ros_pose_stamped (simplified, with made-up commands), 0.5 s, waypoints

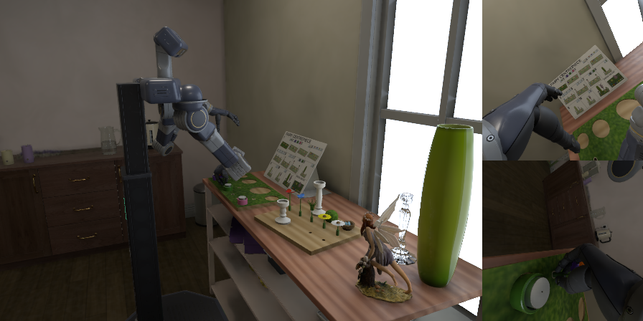R 355 266 41, 31 34 -89, -67 74 5, 2, tips 14 37 125, 24 55 125, 6 54 126, -10 43 56, -22 42 51. L 400 301 334, 34 -4 -94, -93 11 -35, 96, tips 15 12 123, 21 -106 124, 4 -106 125, -13 -107 122, -28 -104 102. Base. Camera -206 -1472 638, 35 90 -25, 93 -36 -2
right_pose: {position: {x: 0.3546, y: 0.2655, z: 0.0409}, orientation: {x: -0.347, y: 0.909, z: 0.105, w: 0.208}}
right_gripper: {position: 0.0024}
right_thumb: {thumb_x: 0.0144, thumb_y: 0.0372, thumb_z: 0.1246}
right_index: {index_x: 0.0235, index_y: 0.0555, index_z: 0.1250}
right_middle: {middle_x: 0.0061, middle_y: 0.0536, middle_z: 0.1257}
right_ring: {ring_x: -0.0099, ring_y: 0.0433, ring_z: 0.0558}
right_little: {little_x: -0.0218, little_y: 0.0417, little_z: 0.0512}
left_pose: {position: {x: 0.4004, y: 0.3010, z: 0.3335}, orientation: {x: -0.654, y: 0.736, z: -0.131, w: 0.116}}
left_gripper: {position: 0.0960}
left_thumb: {thumb_x: 0.0150, thumb_y: 0.0120, thumb_z: 0.1231}
left_index: {index_x: 0.0211, index_y: -0.1056, index_z: 0.1242}
left_middle: {middle_x: 0.0040, middle_y: -0.1062, middle_z: 0.1253}
left_ring: {ring_x: -0.0126, ring_y: -0.1069, ring_z: 0.1215}
left_little: {little_x: -0.0282, little_y: -0.1044, little_z: 0.1022}
base: {forward: 0.0000, left: 0.0000, turn_left: 0.000}

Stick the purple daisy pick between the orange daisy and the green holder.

right_pose: {position: {x: 0.3545, y: 0.2652, z: 0.0335}, orientation: {x: -0.346, y: 0.909, z: 0.105, w: 0.208}}
right_gripper: {position: 0.0000}
right_thumb: {thumb_x: 0.0184, thumb_y: 0.0642, thumb_z: 0.1131}
right_index: {index_x: 0.0202, index_y: 0.0409, index_z: 0.1187}
right_middle: {middle_x: 0.0055, middle_y: 0.0420, middle_z: 0.1197}
right_ring: {ring_x: -0.0100, ring_y: 0.0436, ring_z: 0.0556}
right_little: {little_x: -0.0214, little_y: 0.0417, little_z: 0.0512}
left_pose: {position: {x: 0.4007, y: 0.3013, z: 0.3333}, orientation: {x: -0.654, y: 0.736, z: -0.131, w: 0.117}}
base: {forward: 0.0000, left: 0.0001, turn_left: 0.000}
